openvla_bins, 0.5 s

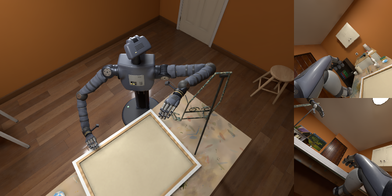R -397 393 1230, 60 77 -20, 16 -36 -92, 80, tips 15 -1 124, 21 94 126, 4 94 125, -13 95 121, -28 95 106. L 98 98 908, -37 90 22, 44 -4 90, 71, tips 15 -4 124, 21 -89 126, 4 -90 125, -12 -91 122, -27 -92 108. Camera 1237, -3 -56 -83

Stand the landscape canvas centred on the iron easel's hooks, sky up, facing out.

132 132 124 128 128 128 189 128 132 128 128 125 128 128 124 128 128 124 128 129 117 131 128 128 128 128 128 128 188 128 128 128 128 128 128 128 128 128 128 128 128 128 128 128
